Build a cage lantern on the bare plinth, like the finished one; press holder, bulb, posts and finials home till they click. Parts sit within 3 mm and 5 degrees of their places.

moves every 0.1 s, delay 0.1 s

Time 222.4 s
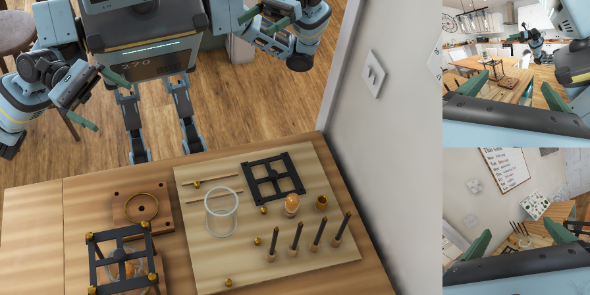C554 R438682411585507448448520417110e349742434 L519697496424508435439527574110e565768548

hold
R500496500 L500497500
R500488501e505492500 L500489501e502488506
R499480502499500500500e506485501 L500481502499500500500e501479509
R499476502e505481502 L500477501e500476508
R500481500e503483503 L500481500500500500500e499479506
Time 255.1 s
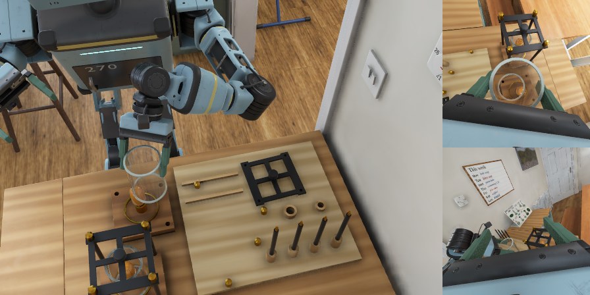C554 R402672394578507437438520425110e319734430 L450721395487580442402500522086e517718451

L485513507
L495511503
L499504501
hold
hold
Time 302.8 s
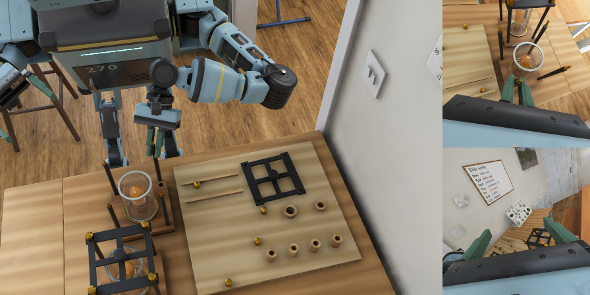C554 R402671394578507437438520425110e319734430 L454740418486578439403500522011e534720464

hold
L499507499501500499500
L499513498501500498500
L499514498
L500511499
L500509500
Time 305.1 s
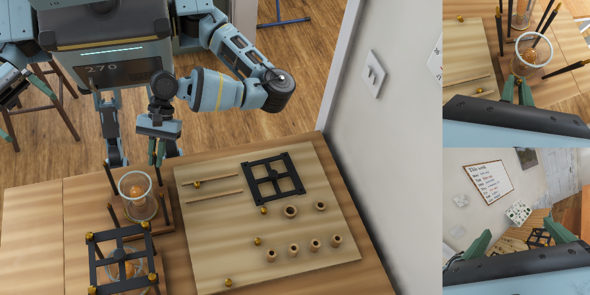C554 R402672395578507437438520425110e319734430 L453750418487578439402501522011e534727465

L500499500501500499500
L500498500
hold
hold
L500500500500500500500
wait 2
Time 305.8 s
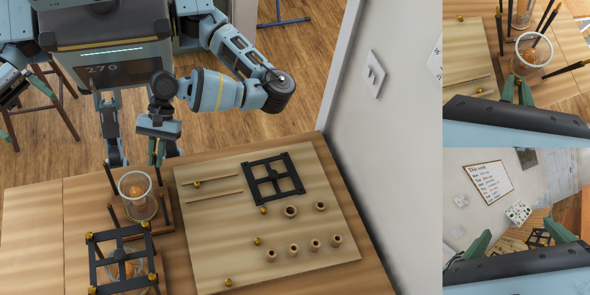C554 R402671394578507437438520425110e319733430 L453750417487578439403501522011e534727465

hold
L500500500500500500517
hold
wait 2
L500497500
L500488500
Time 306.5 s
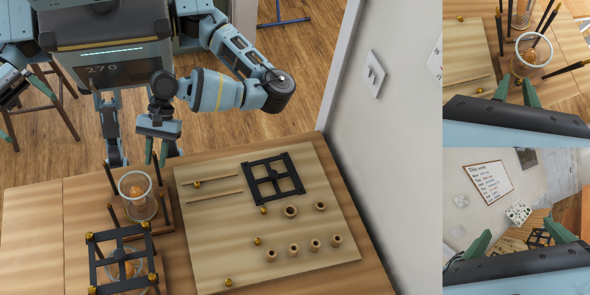C554 R402671394578507437438520425110e319734430 L453750417487578439403501522028e534727465

L500478500
L500470500
L502465501
L510462501
L518469502500498499500
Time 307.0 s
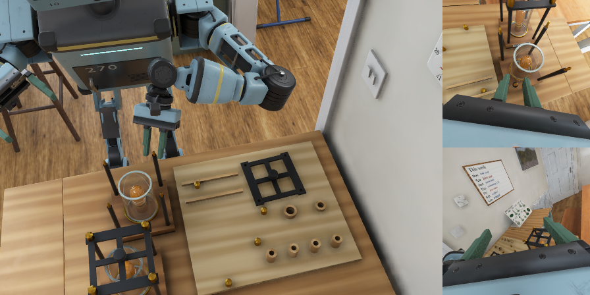C554 R402671394578507437438520425110e319734430 L454737418487578439402501522028e533720463

L524485502501491500500
L530501502501485501522
L538512503502482501500e519503519
L545517504502482500500e522504525
L547519504502482500500e523506528
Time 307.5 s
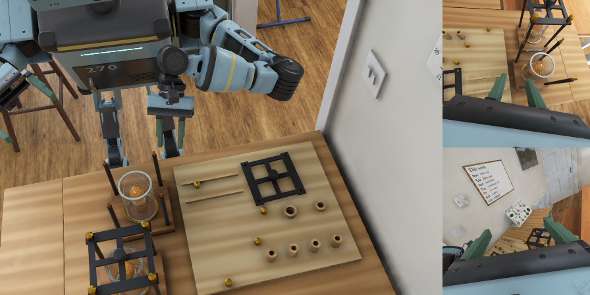C554 R402672394578507437438520425110e319734430 L468731419497579439400500504047e539716468

L547521505501482501500
L547522504501481501500
L547522505502482500500
L547523505502482500500
L547524505501482501500
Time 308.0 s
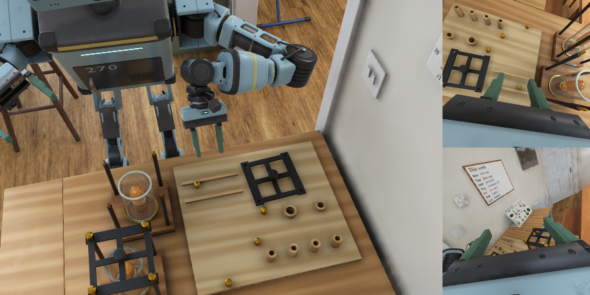C554 R402671394578507437438520425110e319734430 L493742422517581444404499470050e551720485

L547525505501482501500
L547525506502482501500e511500529
L547525506502482500500e509497526
L546525505501482500500
L544525506501483501500
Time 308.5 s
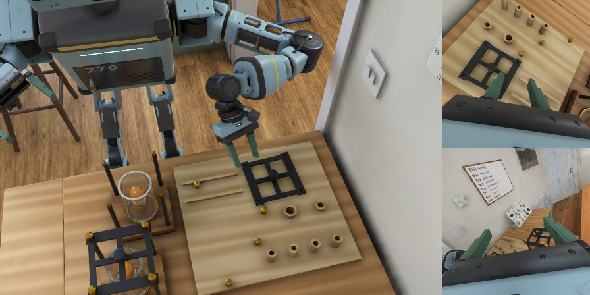C554 R402671394578507437438520425110e319734430 L519756425533583454420499441050e557721501

L539523505501485501500
L530517504501488500500
L520511503501492500500
L509505501
L502501500500499500500
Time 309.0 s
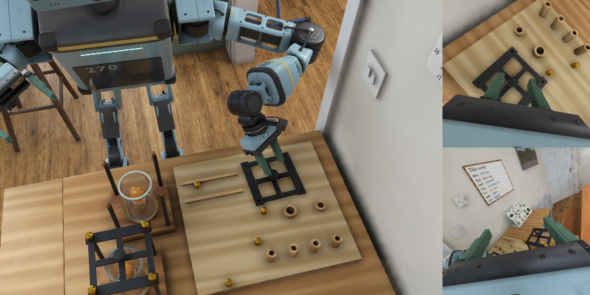C554 R402671394578507437438520425110e319734430 L537766428542584465437500423050e559722509

hold
L499500500
hold
hold
L500513499
L500525498501500500490
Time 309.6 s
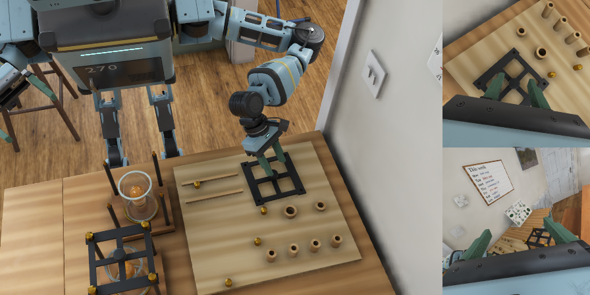C554 R402671394578507437438520425110e319734430 L538767428543584465437500422050e559722509

L500527499
L500521499
L500513500
hold
hold
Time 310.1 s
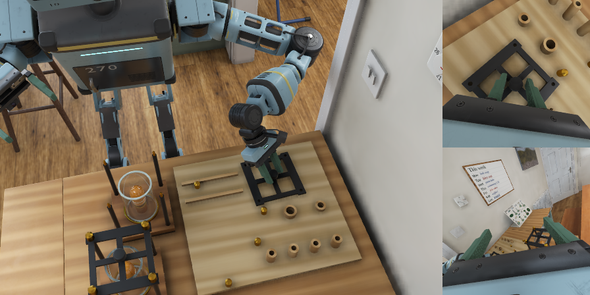C554 R402671394578507437438520425110e319734430 L538778427543584466437501422040e558726509

L500500500500500500460
hold
hold
hold
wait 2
L500494500
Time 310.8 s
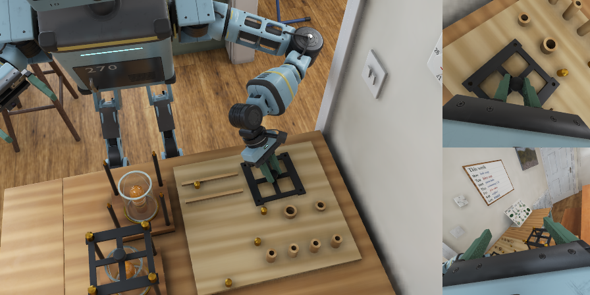C554 R402671394578507437438520425110e319734430 L537778427543584466437501422027e558726509

L500487500
L497479499
L494474498500501500500
L485471495500507500500
L477471493500513500500e499491491
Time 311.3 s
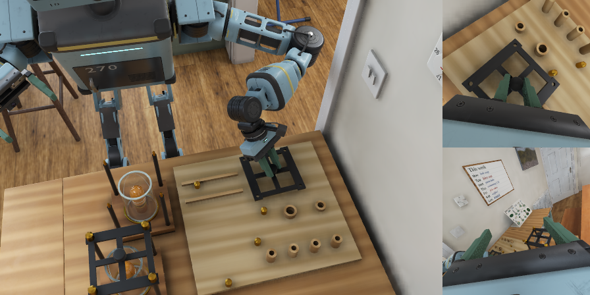C554 R402671394578507437438520425110e319734430 L536768427542584466436501423027e559724508

L470467490500516500500
L465463489499518500500
L462462488499519500500
L461462488500518500500
L461463488500518500500
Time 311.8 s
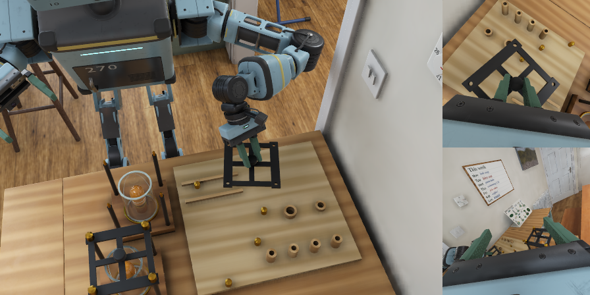C554 R402672394578507437438520425110e319734430 L518750421529584454415500447027e557720500

L461464488500519500500
L462467489500519500500e489488473
L462470489499518500500e488487474
L461474489499518500500
L461476489500518500500
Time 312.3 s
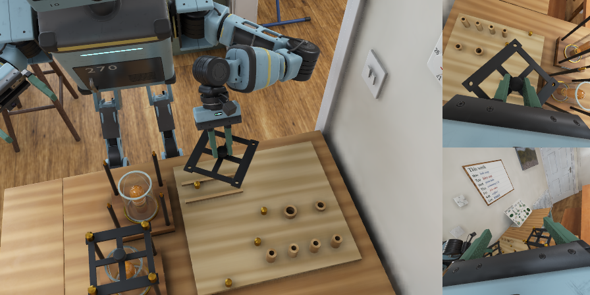C554 R402671394578507437438520425110e319734430 L497732414512584447402500478027e551715485

L461481489500519500500
L462484489499519500500
L462487490499519500500
L462490490500518500500
L461494490500518500500
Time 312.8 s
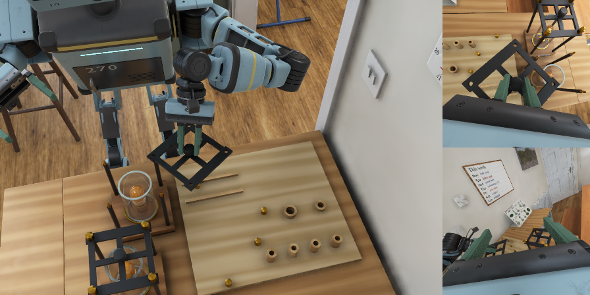C554 R402671394578507437438520425110e319734430 L477723408493584446401500513027e542712471

L461497490500518500500
L461499490499518501500
L462501491499519501500
L462502491500519500500
L463501491500518500500e479499484
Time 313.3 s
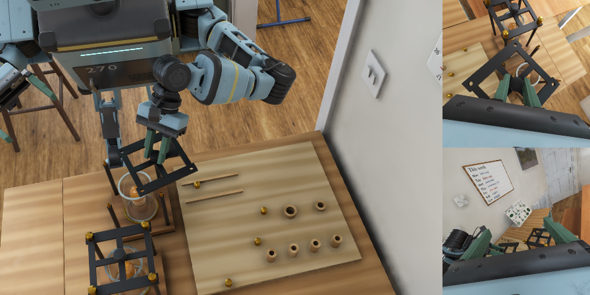C554 R402671394578507437438520425110e319734430 L456723403475584452411500546027e532713461

L468502493500517500500e483499488
L475504495499515500500
L483510496499509501500
L490515497
L495511499500500500500
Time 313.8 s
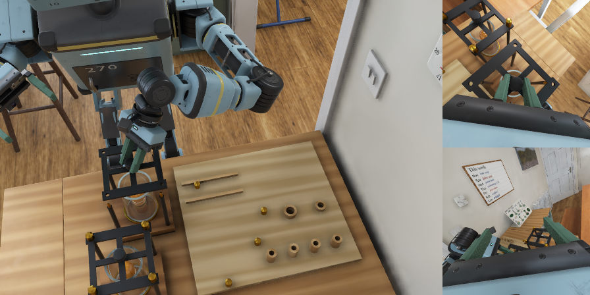C554 R402672394578507437438520425110e319734430 L442726399464584459425500566027e523714454

L498504500
hold
hold
hold
L501506500501500500500
L500512500
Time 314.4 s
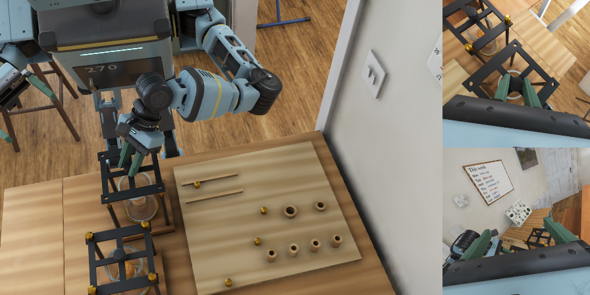C554 R402671394578507437438520425110e319734430 L441729399464584459425500566027e523716454

L500513500
L500510500
L500508500
L500508500
L500508500
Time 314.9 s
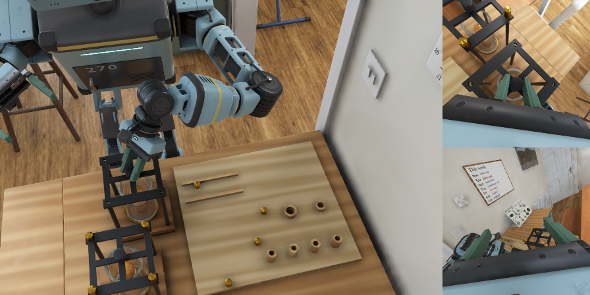C554 R402671394578507437438520425110e319734430 L441734399464584460425500566027e523719455

L500507500
L500504501
hold
L500501500
hold
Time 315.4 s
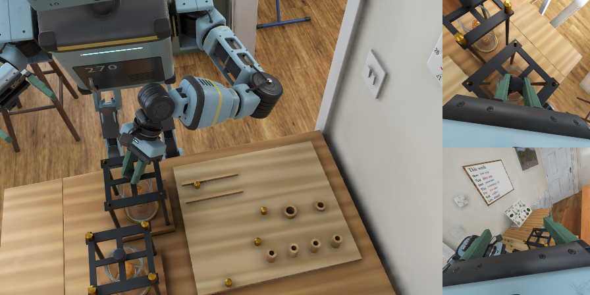C554 R402671394578507437438520425110e319734430 L441737399464584460425500566027e523720455

L500501500500500499517
hold
L500501500500500500500
L500500500
L500498500
L500491500
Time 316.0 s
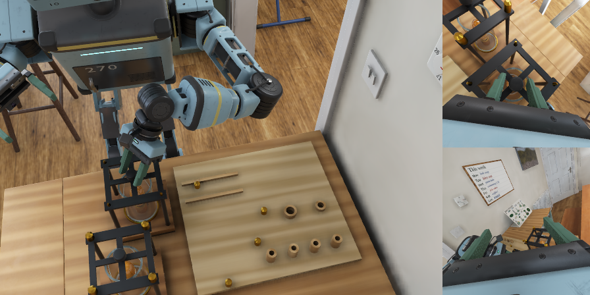C554 R402672394578507437438520425110e319734430 L441737399464584460425500566044e523720455

L501482500
L506479502500498500500
L515481504500495500500
L529490507500490500500
L542500510499484500496
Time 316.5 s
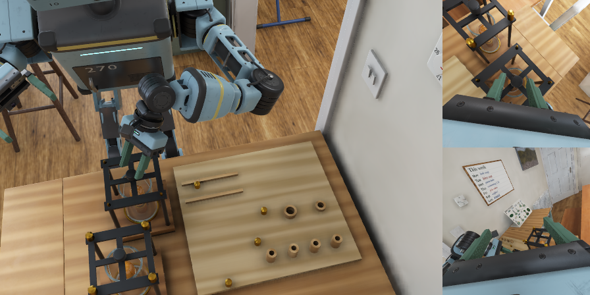C554 R402671394578507437438520425110e319734430 L444729400465584458423500564044e525716456

L550506512499481500500
L552507513500481500500
L553510511500481500500
L553513508500481500500
L553516505499481500500
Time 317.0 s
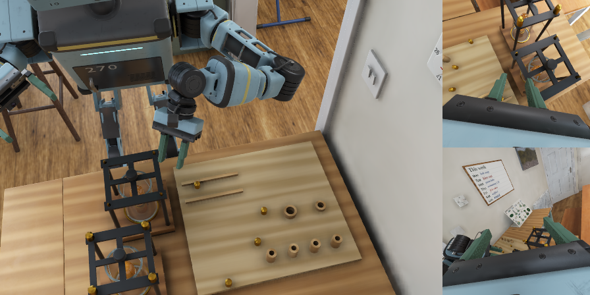C554 R402671394578507438438520425110e319734430 L470732406481583448406500535040e541718470

L553519501499481500500e522504533
L552524497500481500500e519504531
L551526494500481500500
L549529491499482500500
L548531488499483500500
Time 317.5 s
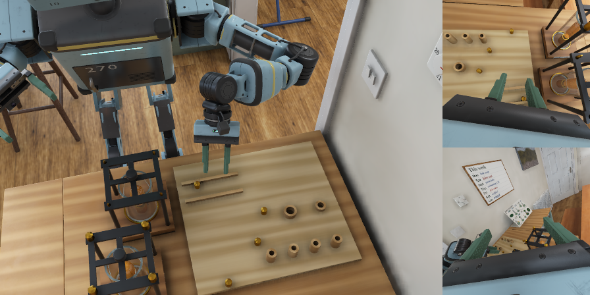C554 R402672394578507437438520425110e319734430 L498743407500583444400500501040e552721487

L547532487499483500500
L546531487499483500500
L541529488499484500500
L534528491500486500500
L522526494500491500500
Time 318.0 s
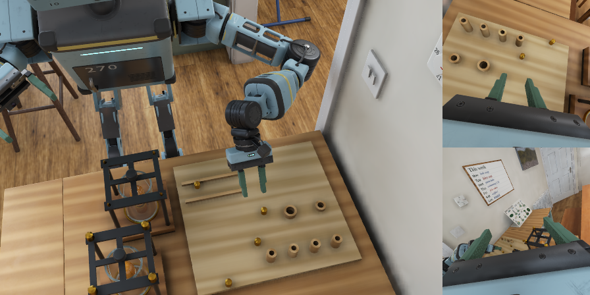C554 R402671394578507437438520425110e319734430 L522759401517582445405500470040e554726495

L511522497e500504502
L504513499
L501504500
hold
hold
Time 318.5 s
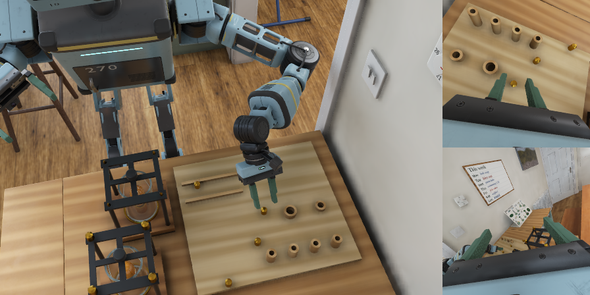C554 R402671394578507437438520425110e319734430 L529768399521582447407500462040e554728496

hold
L500512499
L500523499500500500490
L500526499
L500520499
L500512499
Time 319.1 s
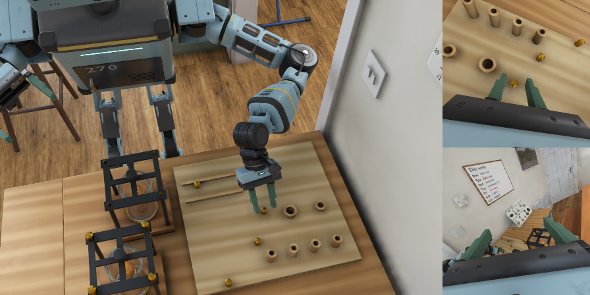C554 R402672394578507437438520425110e319734430 L529776399521582447407500462040e554731496

L500504500
hold
L500500500501500500470
hold
L500500500
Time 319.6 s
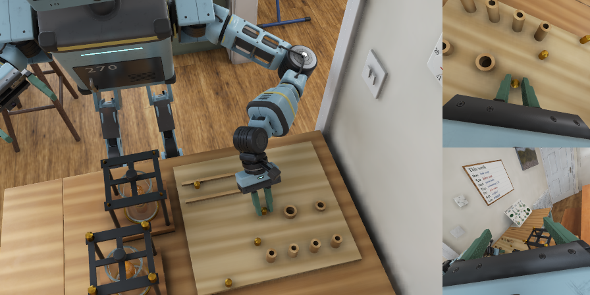C554 R402671394578507437438520425110e319734430 L529779399521582447407500462017e553732496

hold
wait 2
L500494500
L500487500
L499479500
L496473500
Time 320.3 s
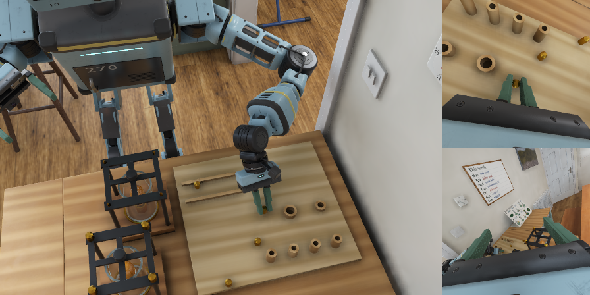C554 R402671394578507437438520425110e319734430 L529776399521582448407500463016e553732496

L488464498500502500500
L479457497500504500500e498486487
L469457496500507499500e495486481
L462460494500509499500e491488476
L459463494500509500500
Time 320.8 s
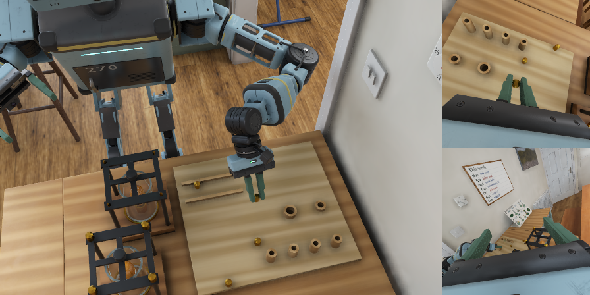C554 R402671394578507437438520425110e319734430 L520757398519582446405500468016e552726490

L458462494500509500500
L457464494500509500500
L456466493500509500500
L453470493500510500500
L450474493500511500500
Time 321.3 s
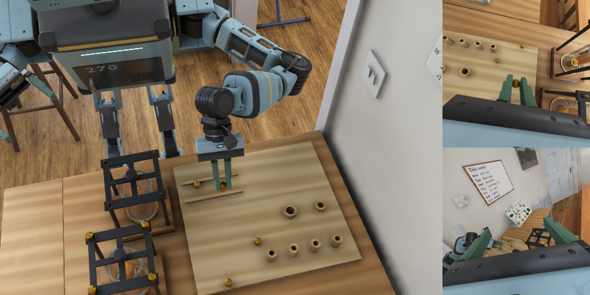C554 R402671394578507437438520425110e319734430 L498738394509582444401501484016e544720475

L448480493500511501500
L447484493499511501500
L445488493499511500500e470490474
L444491492500512500500e468490475
L444496492500512500500
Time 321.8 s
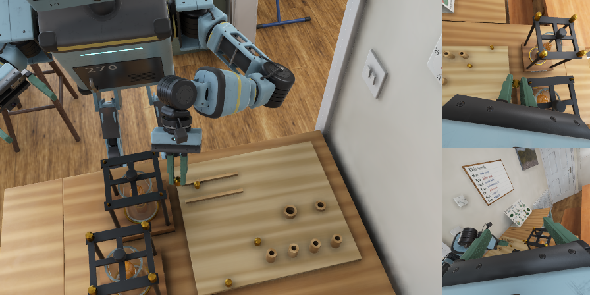C554 R402671394578507437438520425110e319734430 L470727390498582443400500505016e530715459

L444499493500512500500
L446501493499511500500
L449503493499511501500
L459503495499509501500
L472503497500506500500
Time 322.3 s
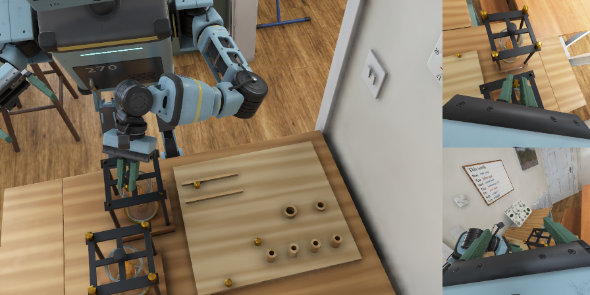C554 R402671394578507437438520425110e319734430 L440727385485582444403500526016e511713448

L486502498500503500500
hold
L500500500
hold
hold
L496505493
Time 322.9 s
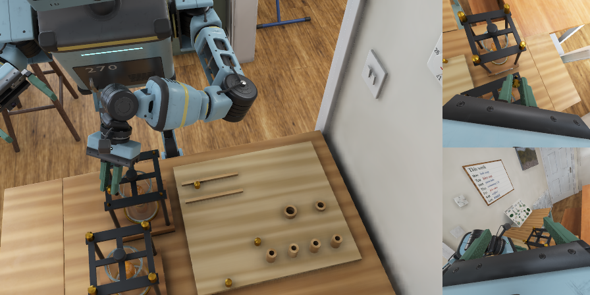C554 R402671394578507437438520425110e319734430 L433728384482582445405500531016e506713446

L493510486
L493513487
L496514493500500500500
L499513497
L500510499
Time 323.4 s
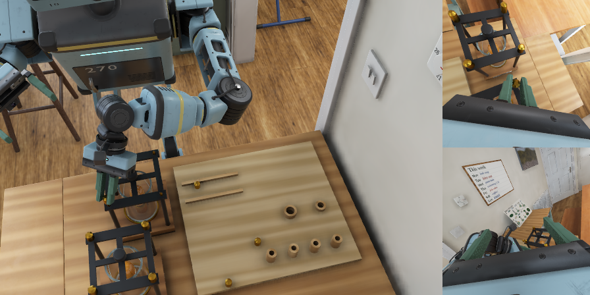C554 R402672394578507437438520425110e319734430 L430733379482582446405500531016e503715445

hold
L500501500
hold
hold
L500505500501500500500
L500510500502500499500
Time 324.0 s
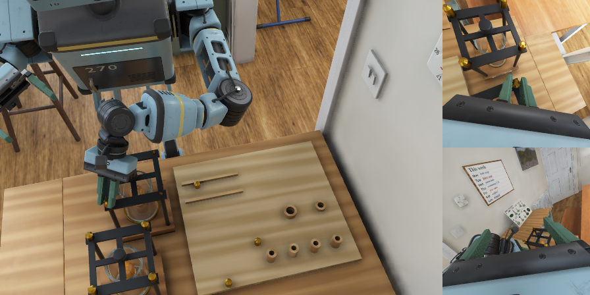C554 R402671394578507437438520425110e319734430 L430735379482582446405500531016e503716445

L500513501502500499500
L501516500502500499500
L501517500503500499500
hold
hold
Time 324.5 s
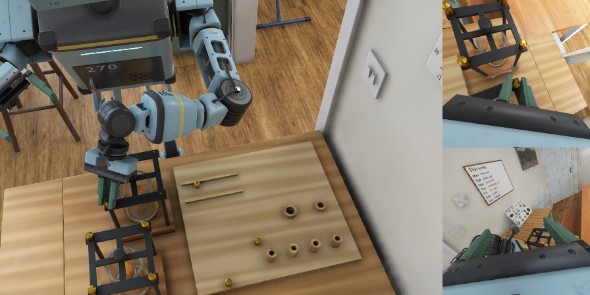C554 R402671395578506437438520425110e319734430 L430737379482582446405500531017e503717445

hold
L500510500502500499500
L500506500
L500502500501500500500
L500498500500500500500
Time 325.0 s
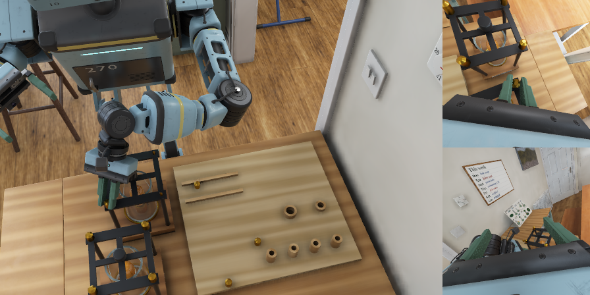C554 R402672394578507437438520425110e319734430 L430737379483582446405500531016e503717445

hold
L500497500
hold
hold
L500500500
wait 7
L500500500500500500518
hold
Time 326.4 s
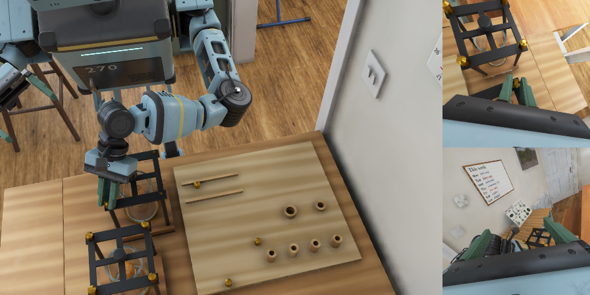C554 R402671394578507437438520425110e319734430 L430737379483583446405500531016e503717445

hold
hold
L500499500
L500491500
L501483500
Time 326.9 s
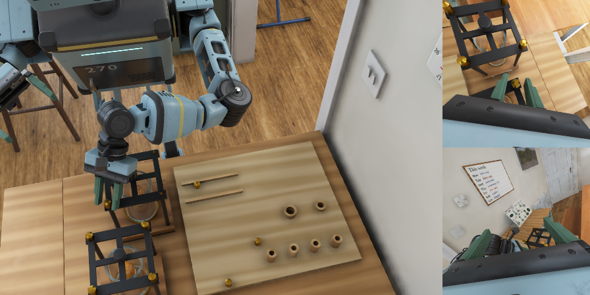C554 R402671394578507437438520425110e319734430 L430737379483583446405500531034e503717445

L507479500499500500500
L515481500499499500500
L531489498500495500500
L544497497500491500506
L552502497499489500500
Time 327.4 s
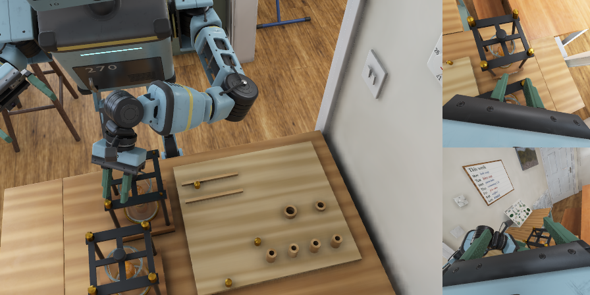C554 R402671394578507437438520425110e319734430 L440728379485582445403500526034e507713446

L553503497499489500500
L554505497500489500500
L553508497500490500500
L552511497499490500500
L552513497499490500500
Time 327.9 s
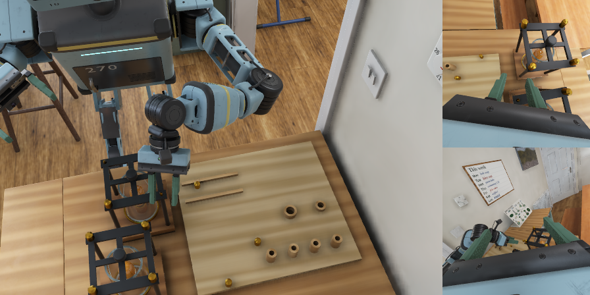C554 R402671394578507437438520425110e319734430 L468731378496581442400500507040e523715454

L551516497500490500500
L549519497500491500500
L549522497499491500500
L548523497499491500500
L547525498500491500500
